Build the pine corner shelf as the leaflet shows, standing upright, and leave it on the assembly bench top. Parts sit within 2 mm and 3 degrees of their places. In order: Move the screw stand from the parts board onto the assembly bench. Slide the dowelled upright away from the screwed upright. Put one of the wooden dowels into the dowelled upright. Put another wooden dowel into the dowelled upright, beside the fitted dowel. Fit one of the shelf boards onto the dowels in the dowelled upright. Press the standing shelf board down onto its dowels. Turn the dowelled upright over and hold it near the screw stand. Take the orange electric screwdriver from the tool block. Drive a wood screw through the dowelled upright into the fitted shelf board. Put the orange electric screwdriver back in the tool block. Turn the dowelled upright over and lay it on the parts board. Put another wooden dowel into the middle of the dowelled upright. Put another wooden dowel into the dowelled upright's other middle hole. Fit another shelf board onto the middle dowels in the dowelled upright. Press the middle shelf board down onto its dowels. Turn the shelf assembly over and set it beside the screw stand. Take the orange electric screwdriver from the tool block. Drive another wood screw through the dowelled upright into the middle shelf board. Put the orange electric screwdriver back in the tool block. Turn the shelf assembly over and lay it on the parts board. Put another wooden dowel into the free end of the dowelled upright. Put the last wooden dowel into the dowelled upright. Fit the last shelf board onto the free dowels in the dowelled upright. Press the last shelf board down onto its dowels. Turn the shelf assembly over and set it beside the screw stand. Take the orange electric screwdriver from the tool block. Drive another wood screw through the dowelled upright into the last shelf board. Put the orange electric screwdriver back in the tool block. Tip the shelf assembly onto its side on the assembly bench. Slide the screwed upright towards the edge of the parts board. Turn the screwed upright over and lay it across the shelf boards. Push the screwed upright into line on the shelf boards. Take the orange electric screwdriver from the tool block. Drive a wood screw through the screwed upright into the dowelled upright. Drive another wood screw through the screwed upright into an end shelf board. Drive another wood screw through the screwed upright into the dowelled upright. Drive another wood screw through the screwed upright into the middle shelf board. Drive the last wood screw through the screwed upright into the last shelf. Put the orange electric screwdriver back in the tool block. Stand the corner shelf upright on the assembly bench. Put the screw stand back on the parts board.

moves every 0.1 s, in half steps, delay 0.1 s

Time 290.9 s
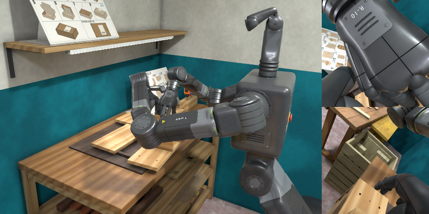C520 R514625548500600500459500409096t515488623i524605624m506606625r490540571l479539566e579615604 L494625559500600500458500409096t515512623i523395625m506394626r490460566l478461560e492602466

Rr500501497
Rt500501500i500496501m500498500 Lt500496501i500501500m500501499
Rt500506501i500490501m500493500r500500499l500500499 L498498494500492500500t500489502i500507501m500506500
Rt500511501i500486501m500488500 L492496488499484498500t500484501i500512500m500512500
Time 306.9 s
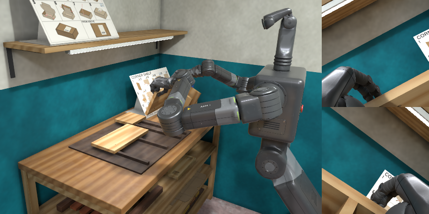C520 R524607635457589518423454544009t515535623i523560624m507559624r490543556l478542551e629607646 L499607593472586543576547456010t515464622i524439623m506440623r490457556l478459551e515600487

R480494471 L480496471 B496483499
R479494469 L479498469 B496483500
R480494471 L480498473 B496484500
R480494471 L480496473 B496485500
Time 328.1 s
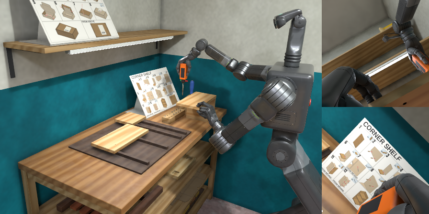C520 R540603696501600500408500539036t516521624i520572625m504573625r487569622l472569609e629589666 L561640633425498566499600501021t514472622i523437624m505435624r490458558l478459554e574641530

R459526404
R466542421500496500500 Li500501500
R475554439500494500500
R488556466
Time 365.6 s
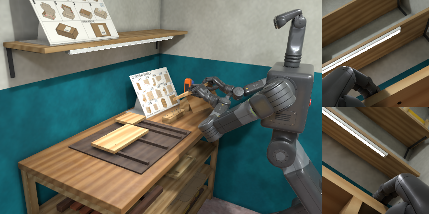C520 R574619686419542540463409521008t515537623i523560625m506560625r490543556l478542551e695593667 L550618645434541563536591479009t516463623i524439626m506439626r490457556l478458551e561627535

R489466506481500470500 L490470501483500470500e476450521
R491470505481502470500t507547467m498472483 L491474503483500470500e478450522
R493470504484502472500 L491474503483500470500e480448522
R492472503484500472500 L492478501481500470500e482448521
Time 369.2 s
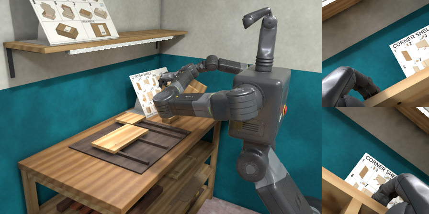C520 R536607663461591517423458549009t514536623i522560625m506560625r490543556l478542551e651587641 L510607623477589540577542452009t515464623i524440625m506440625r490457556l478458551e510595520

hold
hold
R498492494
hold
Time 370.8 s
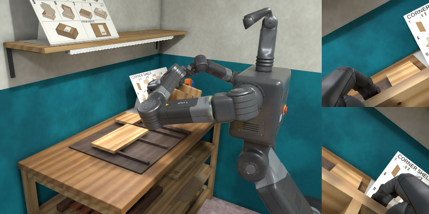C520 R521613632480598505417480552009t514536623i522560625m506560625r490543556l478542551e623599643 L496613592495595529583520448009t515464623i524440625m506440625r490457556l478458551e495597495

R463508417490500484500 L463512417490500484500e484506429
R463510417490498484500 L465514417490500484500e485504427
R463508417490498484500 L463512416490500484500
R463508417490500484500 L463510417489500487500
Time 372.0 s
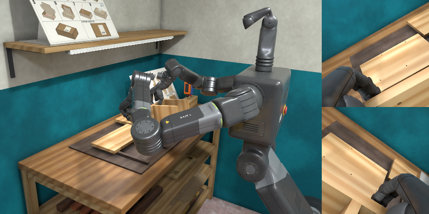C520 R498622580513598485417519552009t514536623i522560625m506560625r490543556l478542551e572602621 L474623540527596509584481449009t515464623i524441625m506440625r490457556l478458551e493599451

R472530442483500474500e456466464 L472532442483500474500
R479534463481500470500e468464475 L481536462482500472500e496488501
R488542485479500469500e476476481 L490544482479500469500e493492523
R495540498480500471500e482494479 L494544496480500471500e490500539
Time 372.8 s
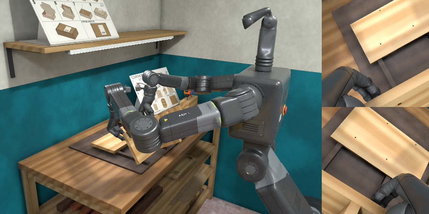C520 R493638569547580463431559542009t514536623i522559625m506560625r490543556l478542551e560597608 L468638528561578489569440458009t515465624i524442625m506441624r490457556l478458551e492599454

R504494501499500498500e499498496 Lt506452469
Re496498495
R503494501
hold
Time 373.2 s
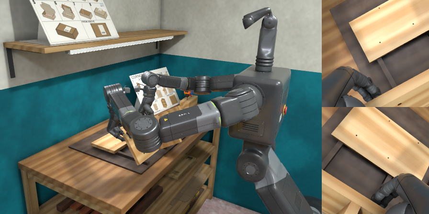C520 R493638568548580463432560542009t514535624i522559625m506560625r490543556l478542551e559597607 L468638528562578488568440459009t514466624i524442625m506442624r490457556l478458551e492599455

hold
R503494503 Lt506451468m499526484
R504494505 L505496502
hold
hold
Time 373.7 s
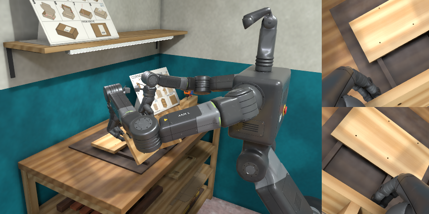C520 R493638569548580463432560542009t514535624i522559625m506560625r490543556l478542551e559597607 L468638528562578488568440459009t514466624i524442625m506441624r490457556l478458551e492599455

hold
R503516503 L502516499499502498500
R501536504499500496500t506543474i497477489m499476487 L502538499497502497500t505457474i495525487m499523486
R501548504498500494500t505537480i498480491m499479489l500500499 L501550502496500495500t503463481i496521490m499519489
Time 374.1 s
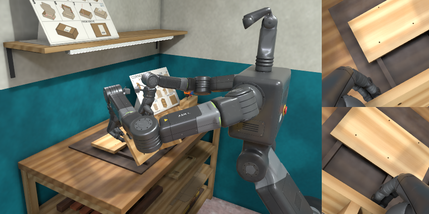C520 R493641569548580463432560542009t514535624i522559625m506560625r490543556l478542551e560598607 L468641528562578488568439458009t515466624i524442625m506442624r490457556l478458551e492600455

R501550504496500495500t503530486i498484494m499483492 L500552500t501470486i497518492m499516491r500500499l500499499
R503554501496500495500t501522491i498489496m499486493 L502558499497500497500t499477491i497514494m500512494
R500552500t500518494i497491497m498487494 L501552502499500498500t498481494i496512495m500511495
R499550503499500498500t500514495m500488494 L499548503t498483495m502510495
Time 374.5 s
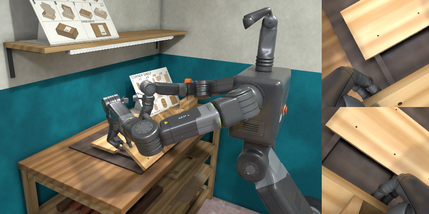C520 R493651569551577461435564540010t514536623i525561626m506561626r490543555l478542550e560603605 L468652528565575486566436460011t515466624i525440625m505441625r490457555l478457550e493604457

R499550504t500513496m499489494 L501550504500502500500t498485495i497512495m500509495r500500501l501501501
R499548504t501513496i498491496 L501546502t498485495i498511496m499508496
R501542504t501514496i498491497m500490495 L501542502501500502500m499507496
R503526501m500492496 L500526500t498484496
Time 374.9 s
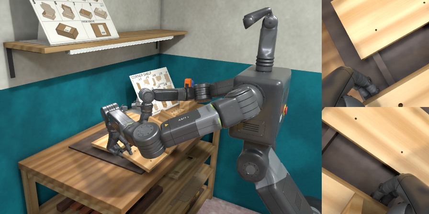C520 R492661570552575460436565540015t514532624i525563626m505561626r490543555l478542550e559606601 L468661529566574485564434460015t515469624i523438626m507440625r490457556l478458551e495607460

Rt501515496 Lt499484496i499513496m500507496
Rl501500501 Li499513496
Lt498483496m499506497
R503494501500500500500 L503498501500500500500
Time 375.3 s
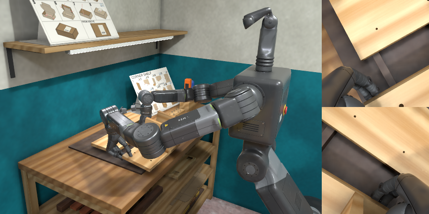C520 R492663570553575460436566539017t514531624i525565626m505561627r490543555l478542551e559607600 L467663529566573485564434461018t515471625i524437626m507440625r490457556l478458551e495608461

hold
hold
Rt502514497
L504500499
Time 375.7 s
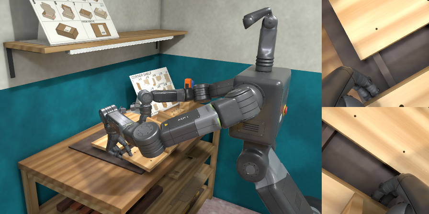C520 R492662570554574460437567539016t514531624i525564626m505561626r490544556l478542551e558607600 L467662529568572484563432461017t515472625i524438626m506441625r490457556l478458551e495608462

R503494501500500500500 L503498501500500500500
hold
hold
R500498500501500502500 L502500499
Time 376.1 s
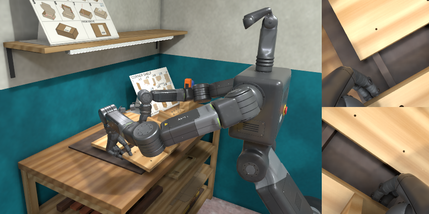C520 R492662570555573459438568539016t514531625i525563626m505561626r490544556l478542551e558606599 L467662529569571484562431462017t515472625i524439626m506441625r490457556l478458551e494608463

R502502499501500504500t502511497i498492498m500493497 Lt499486496i499508497m500504498
R504508499503500508500t501504499i499497499m500498499 L503506497504500507500t500495499i500503499m500501499
R506516498506500511500t500499500i500501500m500501500 L505510496506500511500t500501500i500499500m500499500
Rt500499500i500501500m500501500 L506508498505500509500t499502500m500499500
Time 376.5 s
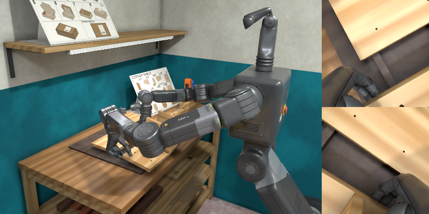C520 R492663570553574460437567539018t514530625i525565626m505562627r490544556l478542551e559607600 L467663529567573484563433461019t516472625i524437626m507440625r490457556l478458551e495608462

R506506498t500499500i500500499m500502500 Lt499501500i499500500m500499500
Rt500499500i500500499m500502499 L501496502t499501499i499500499m500499499
R504502501501498502500t500496500i500503499m500506499r500499501l500499501 Lt499504499i500496499m500494499r500501501l500501501
Rt500490499i499508499m500511498r501497503l500500503 Lt500508499i500491498m500488499r500500503
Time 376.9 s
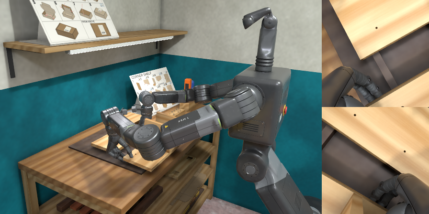C520 R492664570552576461435565540024t514528625i526568626m505566627r490544556l478542551e560608601 L467664529565574485565435460026t515476625i524434626m507437625r490457556l478458551e495609460

Rt501490499i498508499m501510498r501496505l500499504 L501496502i500490499m499487500r500501504l500502505
Rt501494499m501504499r500498506l501497504 L495498504501498502500t500502500i499493499m499490500r500503505l500501504
R501498502501498502500t501499500i499500500l501498505 L489494506501498504500t500498500i499498500m500497500r500502506l501502504
R494500508t500502500l500500503 L487466506503498509500i500502500m500502500r500500504l501501504
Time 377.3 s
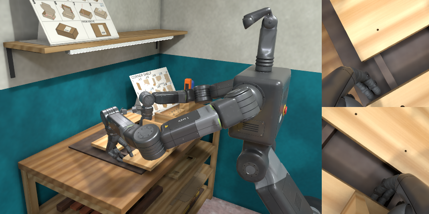C520 R492665570552576462435564540043t515518624i524577625m506575625r490540562l478539556e560608601 L466664529565575486566436460044t515482624i524424625m506423625r490459561l478460555e495609460

R485498512i500497500m500498500r500500502l500500503 L491434503508502518500r500499503l501500504
R484486510501500504500i500498500r500500502 L497420491515508525500m500503500r500500502l500500502
R488472508503500508500r500500502 L504424473519514525500i500501500l500500501
R496458506506500511500r500500502l501500501 L507442459520520523500
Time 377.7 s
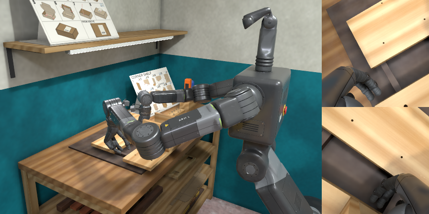C520 R489663572551578463433563540038t515520624i524574625m506573625r490540564l478539559e558607599 L463652529553584491572449453039t515480624i524426625m506426625r490459565l479461559e494606455

R501452502506500513500 L507462453520524521500
R503444501507500514500 L506474449519528519500
R503444501510500516500 L505480447517528519500
R504444499510500516500 L507482447517528519500
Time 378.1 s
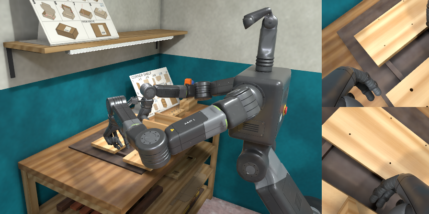C520 R488653572543584467427554543038t515520624i524574625m506573625r490540566l479539560e560604604 L464645519538592495568468434039t515480624i524426625m506426625r490460565l479461559e498603438

R504446501510500516500 L506482445517528518500
R504448501510500516500e505478521 L506482445517528518500
R503448501510500516500 L506482445519528519500
R504452499508500516500 L506482445519528519500
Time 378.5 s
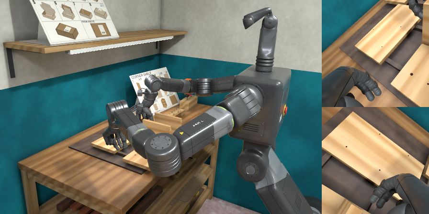C520 R488643572533591473422542546038t515520624i524574625m506573625r490540566l479539560e562601609 L464642507524597500556486419039t515480624i524426625m506426625r490460565l479461559e505600423

R504452499508500516500 L505482446517528519500
R504454501510500516500 L506482445517528519500
R503456501510500516500 L506484445517528518500
R503460501509500514500 L506484443517530518500
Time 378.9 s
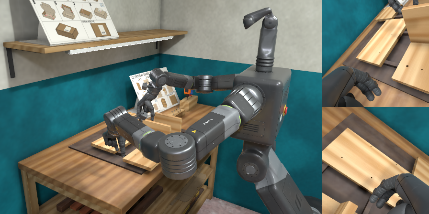C520 R488633573521596480418529549038t515520624i524574625m506573625r490540566l479539560e563597613 L464638496511599510539505408039t515480624i524426625m506426625r490460565l479461559e514592410

R504464499506500513500 L505484446517530518500
R503468501506500511500 L505484447517528518500
R503472501506500511500 L505484454514524516500
R503476501505500509500 L503488461513520514500
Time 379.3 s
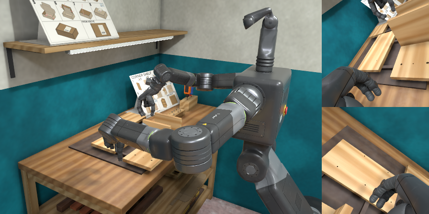C520 R487626573513598485416519550038t515520624i524574625m506573625r490540566l479539560e564595615 L465636485502598520519520404039t515480624i524426625m506426625r490460565l479461559e522583402

R504482501504500507500 L503490472510516511500
R503488501 L503494484
L502496495501504502500
hold
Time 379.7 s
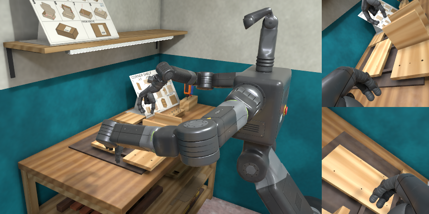C520 R487623573509599487415514551038t515520624i524574625m506573625r490540566l479539560e564594615 L465634479497597526509526404039t515480624i524426625m506426625r490460565l479461559e525577399

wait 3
Rt500499501i500501501
Rt500493502i499509502m500492496
Rt500481502i496521502m499479480
Rt500473499i493527498m500472461
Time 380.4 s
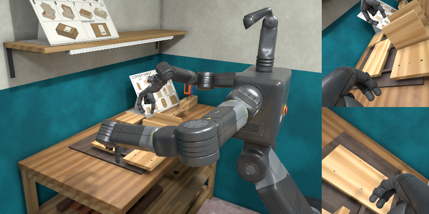C520 R487623573509599487415514551041t515518625i524576626m506571624r490540566l479539560e564593615 L465634479498597526508526404039t515480624i524426625m506426625r490460565l479461559e525577399

Rt500476497i494522496m500480456
Rt500485497i495511496m501493471
Rm501499488
Rm500500496
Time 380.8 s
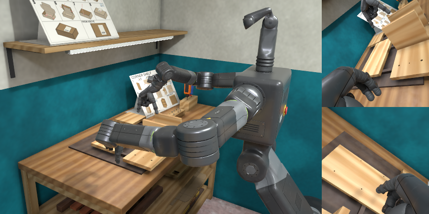C520 R487623573509599487415514551067t515490624i517602625m506544578r490540566l479539560e564593615 L465634479498597526508526404039t515480624i524426625m506426625r490460565l479461559e525577399

hold
R509496514t500505501i500495500m500500499
R520494540501500502500t500511501i500489500e522492528
R531494566t500513501
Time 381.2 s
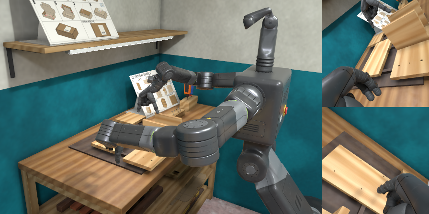C520 R488623574509599487415514551068t515489623i515600626m506544574r490540566l479539560e564593616 L464634479498597526508526404039t515480624i524426625m506426625r490460565l479461559e525577399

R540496586503498501500t500513500
R546500596503498503500t500512500i500494499
R548504602503500503500t500513500i500489500
R546508605503500501500t500513500i500487500
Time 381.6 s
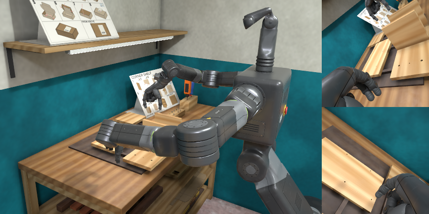C520 R495623590507599489414512550046t515505624i515589625m506544574r490540566l479539560e576594627 L465634480498597526508526404039t515480624i524426625m506426625r490460565l479461559e525577399

R545510601503500501500t500511500i500487500
R545512601503500503500t500510500i500488500e578498541
R548512602503500503500t500508500i500489500e581494538
R548514602504500501500t500508500i500490500
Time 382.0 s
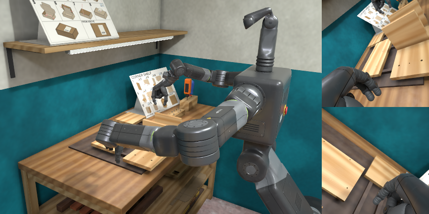C520 R504625612505599491414509550024t515519624i515573625m506544574r490540566l479539560e593595637 L465634479498597526508526404039t515480624i524426625m506426625r490460565l479461559e525577399

R548518602503500501500t500509500i500495500
R545520601503498503500t500503500i500496500
R545520601503500503500t500504500
R546522605503500503500t501508498i501490498m500500499r500500499l500500499 L503498501
